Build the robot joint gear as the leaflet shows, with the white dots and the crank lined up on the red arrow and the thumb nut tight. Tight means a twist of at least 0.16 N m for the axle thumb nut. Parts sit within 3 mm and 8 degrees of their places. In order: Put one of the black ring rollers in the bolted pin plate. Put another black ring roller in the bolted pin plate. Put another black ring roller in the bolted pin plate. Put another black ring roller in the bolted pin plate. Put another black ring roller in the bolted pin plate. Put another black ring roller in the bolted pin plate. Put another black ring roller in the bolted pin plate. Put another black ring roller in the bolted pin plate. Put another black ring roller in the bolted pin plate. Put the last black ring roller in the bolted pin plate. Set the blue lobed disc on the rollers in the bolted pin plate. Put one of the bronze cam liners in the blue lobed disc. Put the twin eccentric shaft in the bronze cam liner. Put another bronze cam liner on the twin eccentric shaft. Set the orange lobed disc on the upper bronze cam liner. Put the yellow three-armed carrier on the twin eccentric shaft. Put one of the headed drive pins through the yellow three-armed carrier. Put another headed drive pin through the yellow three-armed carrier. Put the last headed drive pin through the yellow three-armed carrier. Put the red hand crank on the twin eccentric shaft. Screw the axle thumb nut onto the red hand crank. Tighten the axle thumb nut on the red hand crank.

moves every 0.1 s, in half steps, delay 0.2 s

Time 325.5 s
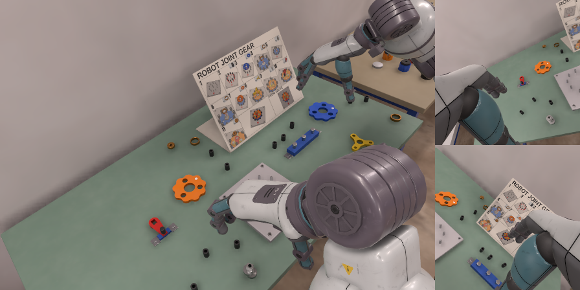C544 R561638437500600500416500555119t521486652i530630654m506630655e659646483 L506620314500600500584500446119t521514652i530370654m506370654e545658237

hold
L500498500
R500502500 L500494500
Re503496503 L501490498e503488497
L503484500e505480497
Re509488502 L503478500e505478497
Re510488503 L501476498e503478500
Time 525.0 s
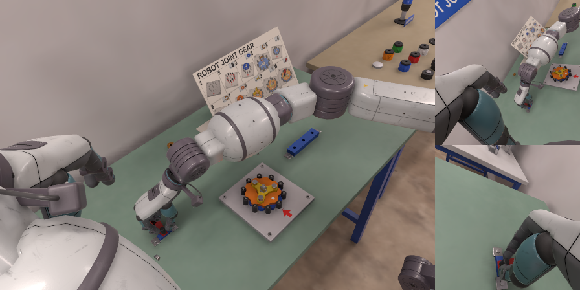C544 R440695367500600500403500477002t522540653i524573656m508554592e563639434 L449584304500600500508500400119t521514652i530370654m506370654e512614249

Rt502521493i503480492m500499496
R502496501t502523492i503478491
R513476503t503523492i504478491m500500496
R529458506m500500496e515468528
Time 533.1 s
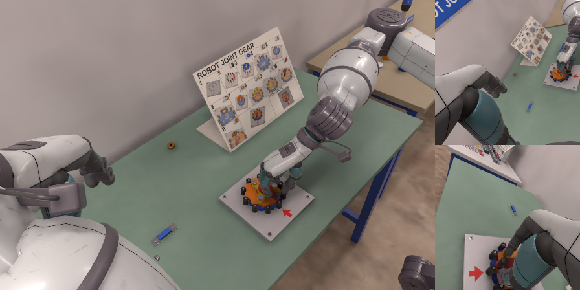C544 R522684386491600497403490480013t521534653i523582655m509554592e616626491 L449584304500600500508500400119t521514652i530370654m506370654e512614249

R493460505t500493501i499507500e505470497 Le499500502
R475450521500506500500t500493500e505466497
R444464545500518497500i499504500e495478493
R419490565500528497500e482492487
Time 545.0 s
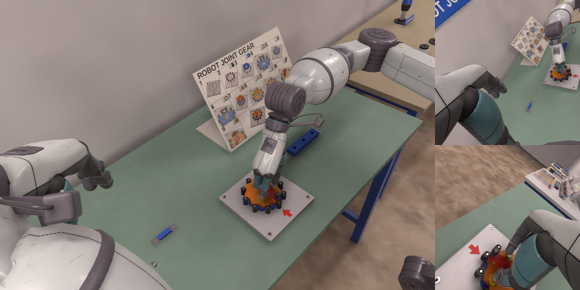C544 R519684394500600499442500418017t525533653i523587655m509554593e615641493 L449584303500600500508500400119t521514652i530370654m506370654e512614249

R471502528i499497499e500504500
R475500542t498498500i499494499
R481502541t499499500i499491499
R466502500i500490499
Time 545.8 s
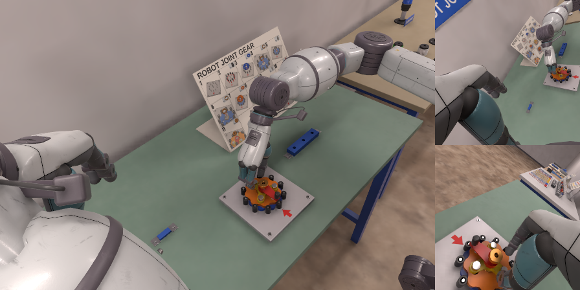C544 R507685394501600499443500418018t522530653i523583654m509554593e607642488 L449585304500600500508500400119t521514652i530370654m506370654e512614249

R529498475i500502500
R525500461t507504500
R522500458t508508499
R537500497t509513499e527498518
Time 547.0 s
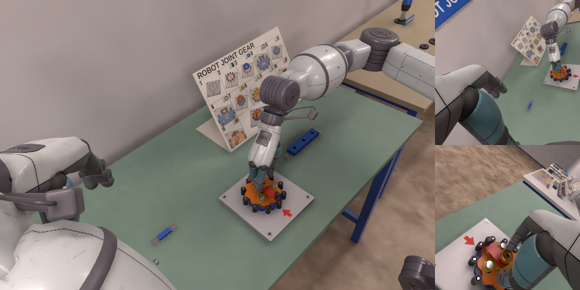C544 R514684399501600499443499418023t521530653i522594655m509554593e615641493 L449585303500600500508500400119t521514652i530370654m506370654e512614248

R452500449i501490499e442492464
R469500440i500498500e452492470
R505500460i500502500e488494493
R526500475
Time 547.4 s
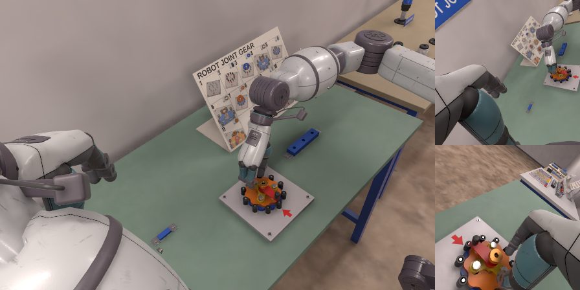C544 R507684394501600499443500418018t521530653i523583654m509554593e607641488 L449584304500600500508500400119t521514652i530370654m506370654e512614249

R529496475t503501500i500503500
R524500462t507504500
R522500458t509507499
R537500497t509513499e527498518
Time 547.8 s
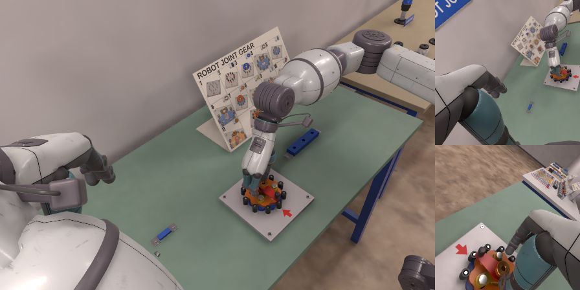C544 R512684390501600499442500418030t516520654i523586655m509554593e608641488 L450584305500600500508500400119t521514652i530370654m506370654e512614249

R548498546t505516498e562502539
R526498559t501506499e552502531
R493500539t498499500e516502509
R475500523t497497501e497502497
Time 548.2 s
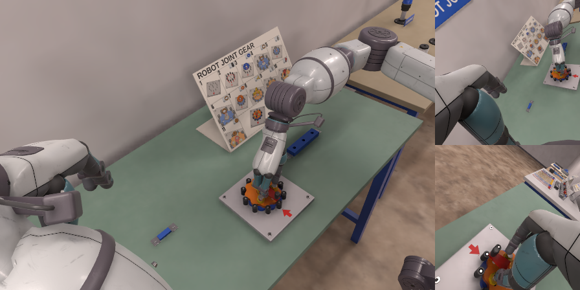C544 R519684394500600499442500418016t525533653i523587655m509554593e616641493 L449584303500600500508500400119t521514652i530370654m506370654e512614249

R471504528t497497501i499497500e496510499
R475502542i499493499e505508504
R483502548i499491499e510504506
R493500536i500489499e509500505
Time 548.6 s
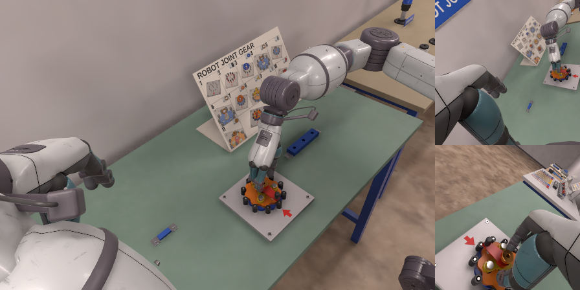C544 R514684399501600499443500418023t521530653i522594656m509554593e615642493 L449585303500600500509500400119t521514652i530370654m506370654e512615249

Ri501490499
Ri500499500
R497498497i500502500
Ri499504500
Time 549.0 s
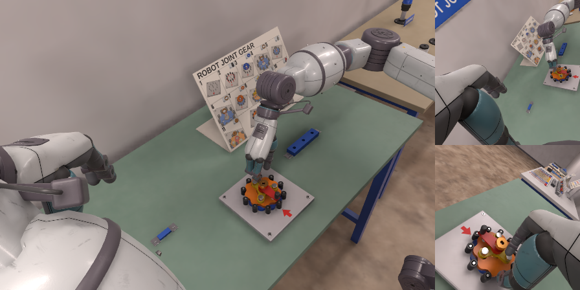C544 R513684404501600499442499418018t521530654i523583655m509554593e616642494 L450584304500600500508500400119t521514652i530370654m506370654e512614249

hold
R487500481i500502500
R458500447
R459500434
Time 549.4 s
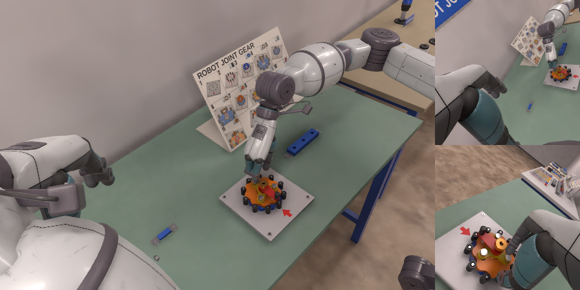C544 R512684403501600499442500418020t521530654i522586655m509554593e615642493 L449584304500600500508500400119t521514652i530370654m506370654e512614249

R490500453e473490482
R519500474e506486502
R529498478e509490505
R528500466t505501500
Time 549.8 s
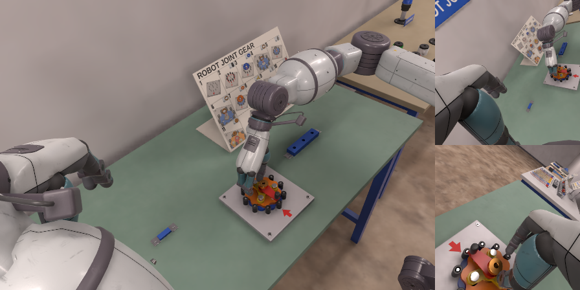C544 R508684393501600499442500418021t517529653i523587655m509554593e608640488 L449585303500600500508500400119t521514652i530370654m506370654e512614249

R520502454t508505499
R528500476t509510499
R546500526t507516498
R540500558t503513498e558508536
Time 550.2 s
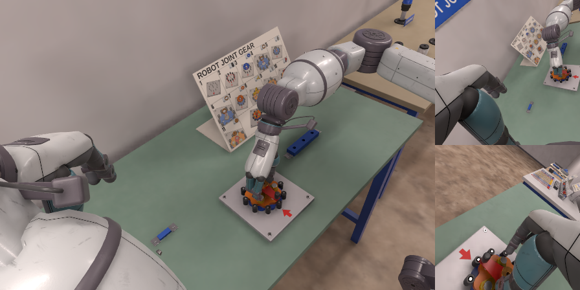C544 R514684387501600499443500418027t523523654i523587655m509554593e608640488 L449584304500600500508500400119t521514652i530370654m506370654e512614249

R510500550t499502500e531504519
R481500531t497498501e502504501
R472502524t497496501i500499500e498500499
R473502535i499495499e502506501
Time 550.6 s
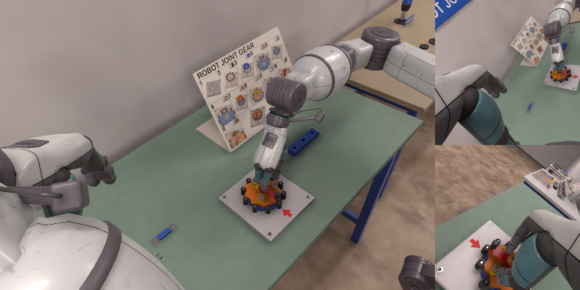C544 R518684396500600499443499418020t523532653i523591655m509554593e615641493 L450584304499600500508500400119t521514652i530370654m506370654e512614249

R480500546i499492499e510502506
R475502523i500490499e493500496
R455498473i501489499
R459500440i500496500
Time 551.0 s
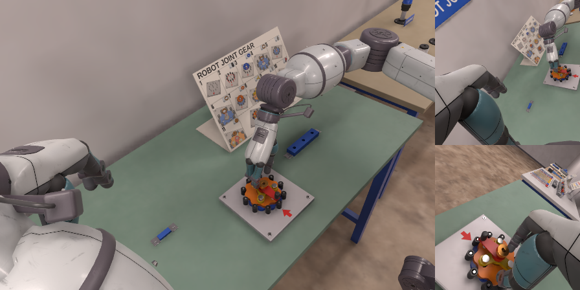C544 R512684402501600499442499418020t522530653i522587655m509554593e615641492 L449584304500600500508500400119t521514652i530370654m506370654e512614249

R490502450i500501500
R517500470i499503500
R529498478i500502500
R527500468e500490500
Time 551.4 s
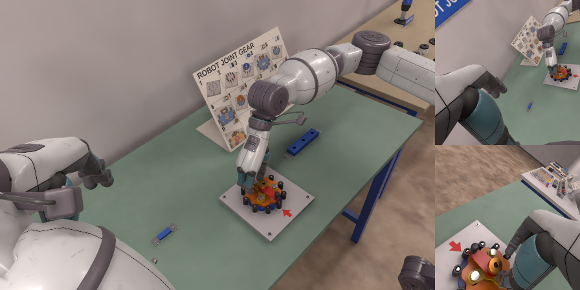C544 R508684393501600499442500418021t517528653i523585655m509554593e608641488 L449585303500600500508500400119t521514652i530370654m506370654e512614249

R520500454t507506500
R528500473t508510499
R546500526t507516499
R540500558t503513498
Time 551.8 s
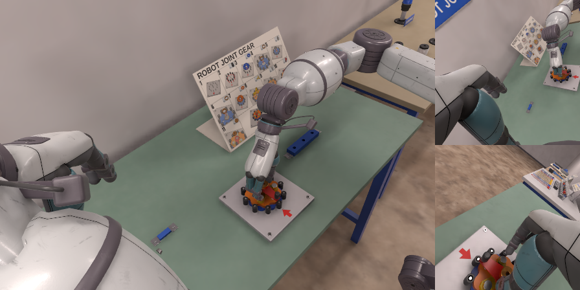C544 R514684387501600499443500418027t522523654i523586655m509554593e608639488 L449584304500600500508500400119t521514652i530370654m506370654e512614249

R511500549t499502500e531504519
R483500530t498497500e500500500
R469502524t497496501e493500496
R470502535
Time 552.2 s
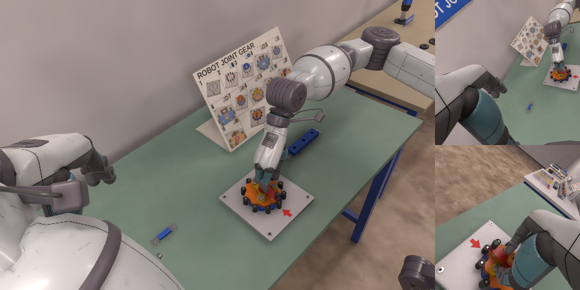C544 R518684396500600499443499418019t523533653i523590655m509554593e615641493 L450584304500600500508500400119t521514652i530370654m506370654e512614249

R479502547i499493499
R474500525i500491499
R456500471i501490499
R461500438i500497500e446486465
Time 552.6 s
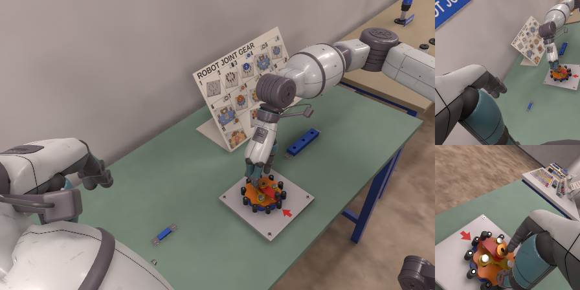C544 R512684402501600499442499418020t521530654i522587655m509554593e614642492 L449584304500600500508500400119t521514652i530370654m506370654e511614249

R490502450i500501500e477484484
R517498470e500494500
R529502478i500502500e505500504
R527502468t505502500
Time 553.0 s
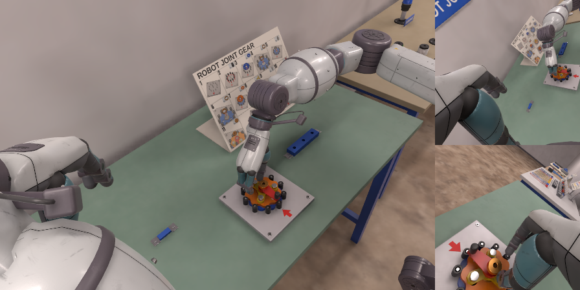C544 R508684392501600500442500418021t517528653i523585655m509554593e608640488 L449585303500600500508500400119t521514652i530370654m506370654e512614249

R520500454t509505500
R528502473t510509499
R546502523t509515498
R540500558t504513498e560508537
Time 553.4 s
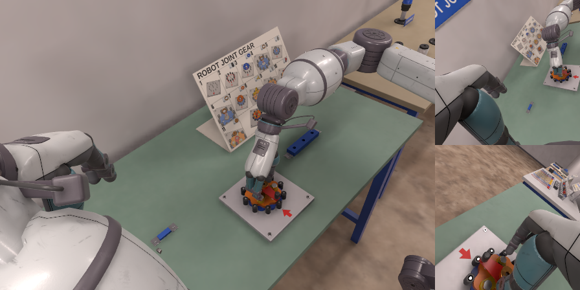C544 R514684387501600499443500418027t522523654i523586655m509554593e608639488 L449584304500600500508500400119t521514652i530370654m506370654e512614249

R510500550t499502500e531504519
R481500531t497498501e502502501
R472500524t496496501e497498497
R472502534i499495499e500504500
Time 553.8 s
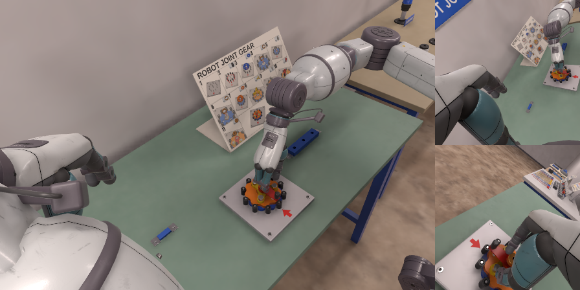C544 R518684396500600499443499418020t524532653i523591655m509554593e615641493 L450584304499600500508500400119t521514652i530370654m506370654e512614249

R479502547i499491499e509504505
R475504523i500490499
R456500471i501489499
R459500440i500497500
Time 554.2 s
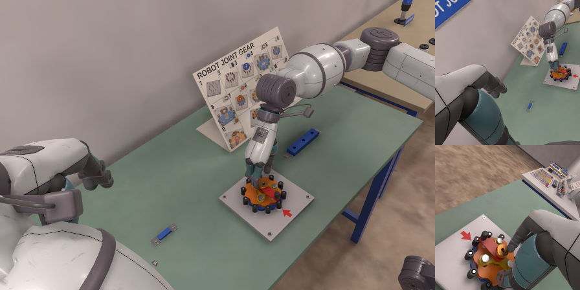C544 R512684402501600499442499418020t522530653i522587655m509554593e615642492 L449584304500600500508500400119t521514652i530370654m506370654e512614249

R488500448i500501500
R517498470i500503500e498490499
R529498478e509484505
R527500468t505502500e500492500
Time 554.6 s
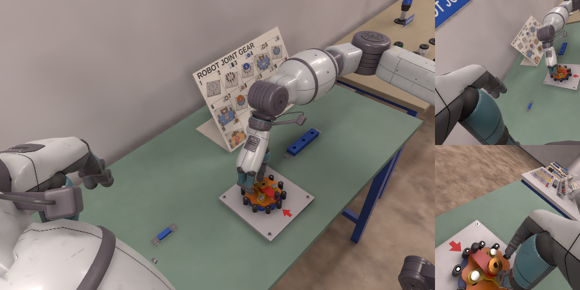C544 R508684393501600499442500418021t517528653i523585655m509554593e608641488 L449585303500600500508500400119t521514652i530370654m506370654e512614249

R520500454t507505500e491496495
R528502473t509510499e509496505
R545500525t507516498
R540500558t504513498
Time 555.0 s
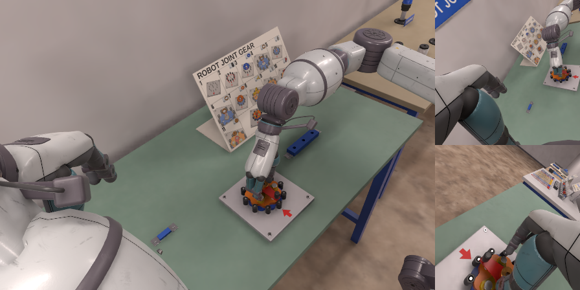C544 R514684387501600499443500418027t522523654i523586655m509554593e608639488 L449584304500600500508500400119t521514652i530370654m506370654e512614249

R511502549t499502500
R487500525t497497501
hold
hold
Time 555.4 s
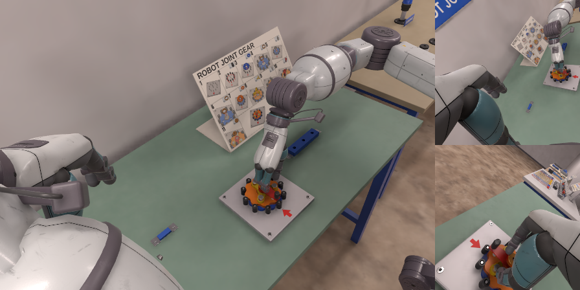C544 R518684396501600499443499418018t523533653i524588655m509554593e615641493 L450584304500600500508500400119t521514652i530370654m506370654e512614248

Ri498497500
R498500506i499497500
Ri499496500
Ri499495499
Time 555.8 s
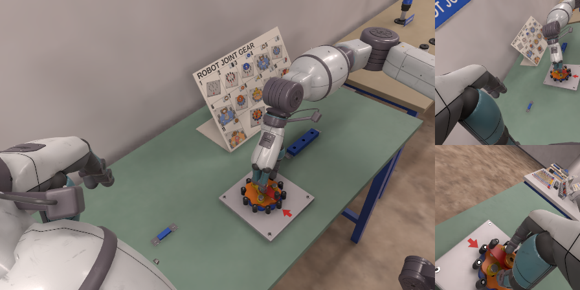C544 R517684395501600499443500418021t522530653i523589655m509554593e615641492 L449584304500600500508500400119t521514652i530370654m506370654e512614248

R494502508i499494499
R486502520
R479500534i499494499
R476500548e506498505
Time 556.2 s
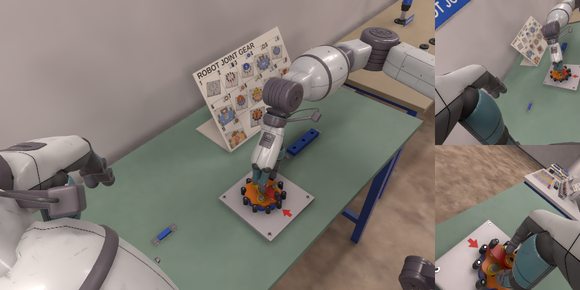C544 R517684396501600499443499418021t522530653i522590655m509554593e615641492 L449584303500600500508500400119t521514652i530370654m506370654e512614248

R473502538i500488498e503494503
R459504489i501486498e467492480
R454498446i500490498
R482500443i500501500
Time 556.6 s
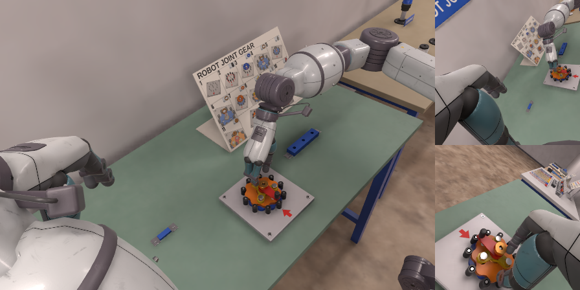C544 R510684401501600498442499418018t522530653i523583654m509554593e613641491 L449584305500600500508500400119t521514652i530370654m506370654e512614249

R511500465i499505501
R525500477i499506501
R527500471
R525502458t508501500
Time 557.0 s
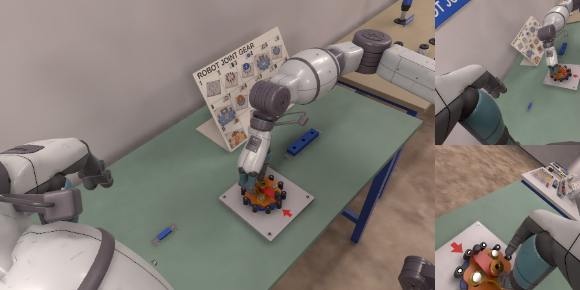C544 R509684392501600499443500418020t514529653i523585655m509554593e608640488 L449585304500600500508500400119t521514652i530370654m506370654e512614249

R522502461t514503501
R520504501t518509500e518498513
R515506538t518515500e538500524
R500494544497502500500t510512499e527502518
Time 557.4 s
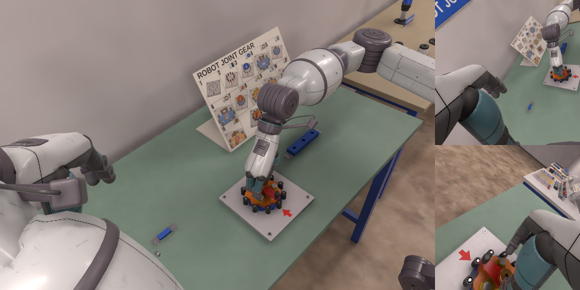C544 R514683389501600500443501418027t520523654i522586655m509554593e608639489 L449584304500600500508500400119t521514652i530370654m506370654e512614249

R491478524t500503500
R492472506t494498500
R496466499
R500478500t495497500
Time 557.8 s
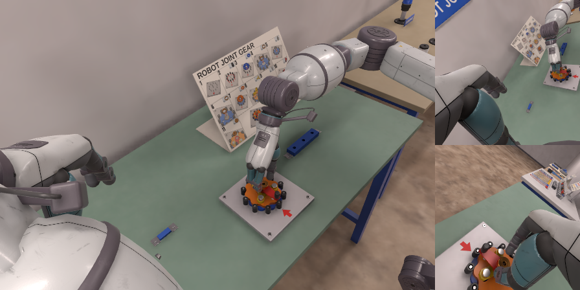C544 R513680394501600499442499418017t526533653i522586655m509554593e611638490 L449584304500600500508500400119t521514652i530370654m506370654e512614249

R502494501
Rt499499500
hold
hold
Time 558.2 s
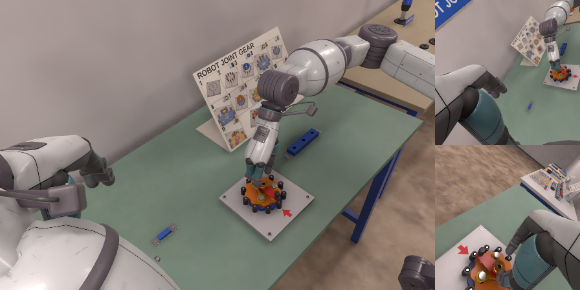C544 R513678394501600499442499418020t521530653i522586655m509554593e611637490 L449584304500600500508500400119t521514652i530370654m506370654e512614249

hold
Rt500498501i500504501m500500502
Rt500487502i500515502m499501516
Rt500472502i502530502m497521545
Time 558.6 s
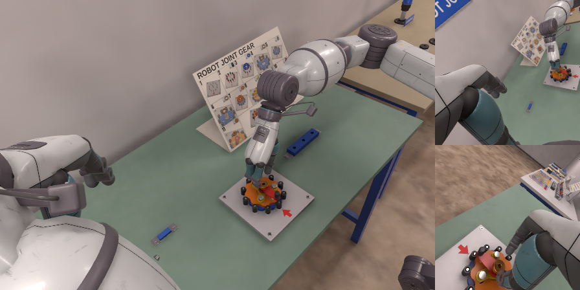C544 R513678394501600499442500418021t521529653i522587655m509554593e611637490 L449584304500600500508500400119t521514652i530370654m506370654e512614249

Rt501468500i505535499m496560557
Rt500469497i507526497m498571542
Ri506514497m500546517
Rm501524500
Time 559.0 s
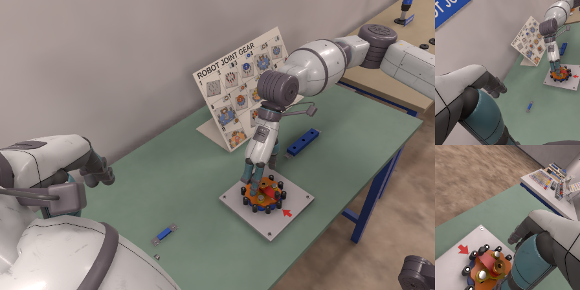C544 R513678394501600499442500418098t522496654i527624655m505605654e611637490 L449584304500600500508500400119t521514652i530370654m506370654e512614249

Rm500510499
Rm500508499
hold
hold
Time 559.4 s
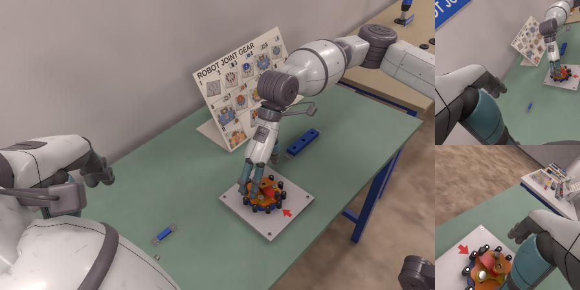C544 R513678394501600499442500418119t521487652i530628654m506629654e611637490 L449584304500600500508500400119t521514652i530370654m506370654e512614249

R505500497t500507501i500498500m500497500
R511500496502500501500t500510501i500494500m500493500
R510500498502502501500t500512501i500492500m500490500
Rt500511500i500492499m500489500
R500502500t500511500i500492499m500489500
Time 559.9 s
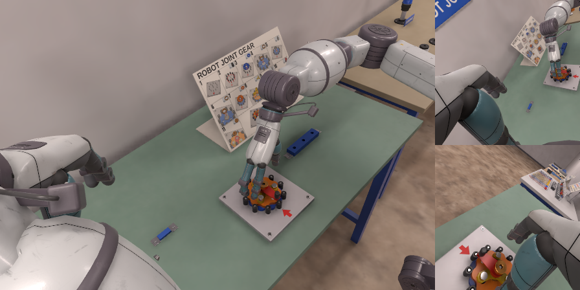C544 R514678394500600500442500419109t521495653i530622656m506625654e612637491 L449585304500600500508500400119t521514652i530370654m506370654e512614249

Rt500511500i500491500m500489500
R500502500500502500500t500511500i500490500m500489500
R501502498t500511500i500490500m500489500
R500504500t500511500i500489500m500489500
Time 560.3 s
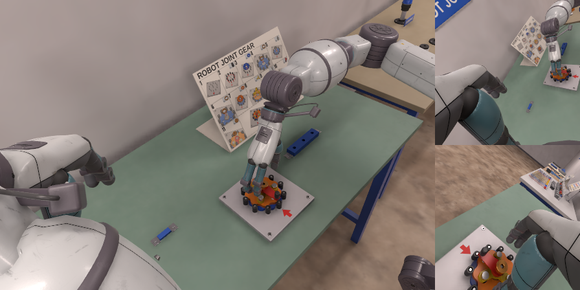C544 R514678394500600500441500419083t521508653i530611655m506611654e612637491 L449585304500600500508500400119t521514652i530370654m506370654e512614249

R500504500t500510500i500489500m500489500
R500504500500502500500t500509500i500489500m500489500
R500504500t500508500i500489500m500489500
R500504500t500499500i500499500m500499500
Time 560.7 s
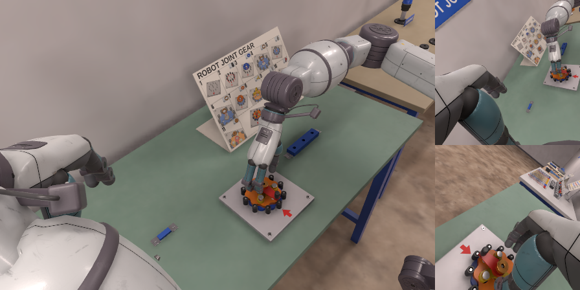C544 R515679394500600500441500420056t521521653i530597655m506597654e613637491 L449584304500600500508500400119t521514652i530370654m506370654e512614249

R500504500t500503499i500497499m500499499
R500504500500502500500t500499500i500498500m500498500
R500506500t500503500i500496500m500495500
R500506500t500503501i500497501
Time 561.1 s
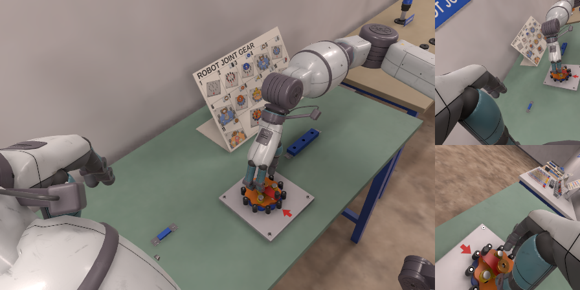C544 R515680394500600500440500420046t521525653i530591654m506592654e613638491 L449584304500600500508500400119t521514652i530370654m506370654e512614249

R500506500t500504500i500498500m500500499
R500506500t500501500i500499500m500499500
R500506500t500501500
R500508500500502500500m500499501e502498501
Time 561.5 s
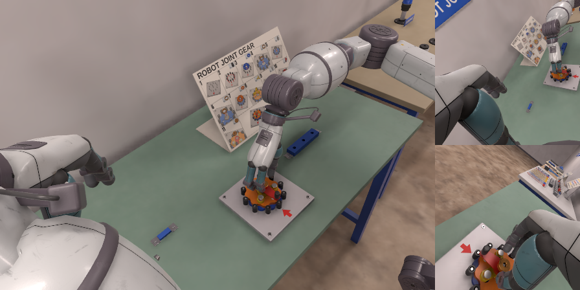C544 R515681394500600500439500421039t522528653i530587655m506588654e613638491 L449584304500600500508500400119t521514652i530370654m506370654e512614249

R500508500e500498500
R500508500500500500500
R500508500
R500508500
